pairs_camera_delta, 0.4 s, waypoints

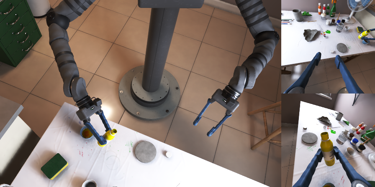R -144 188 1003, 50 86 14, -50 41 -76, 36. L 256 137 967, -53 79 30, -75 -60 26, 52. Camera 1837, 6 -48 -88

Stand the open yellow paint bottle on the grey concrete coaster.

R: position x=+136 y=+32 z=+9 rotation rx=+5.2 ry=+22.9 rz=-8.5 grip=-10 | L: position x=+0 y=+0 z=+0
